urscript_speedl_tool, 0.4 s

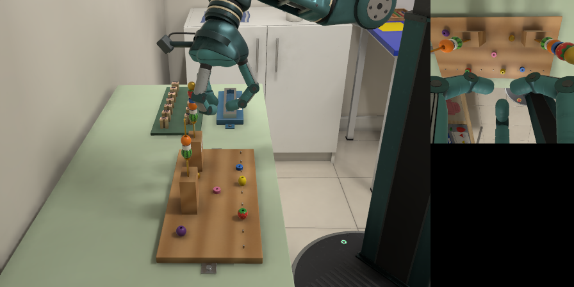R -3 331 704, -3 100 -5, 54 5 84, 24, tips 0 -21 137, 17 10 136, -17 10 136. Base. Camera 504, -1 49 87, 100 3 0

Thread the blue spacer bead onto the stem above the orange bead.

speedl(in_tool([-0.015, 0.140, 0.129, -0.10, 0.01, -0.37]), a=5)
rq_move(213)
set_thumb([0.000, 0.000, 0.000])
set_index([0.000, 0.000, 0.000])
set_middle([0.000, 0.000, 0.000])
set_base([0.000, 0.000, 0.000])
